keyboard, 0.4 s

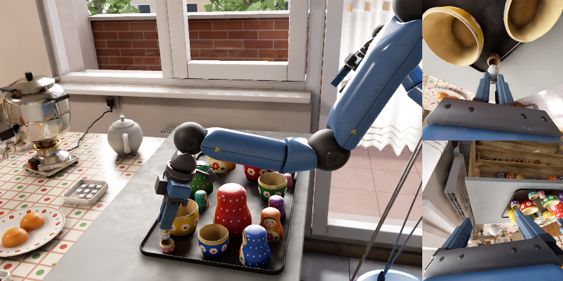R 439 447 1369, -61 79 0, 1 0 -100, 94. L -142 576 787, -34 94 -9, 25 0 -97, 17. Base. Camera 676, -2 42 91, 100 5 0

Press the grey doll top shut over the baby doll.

L> d2 f25 w1 x17
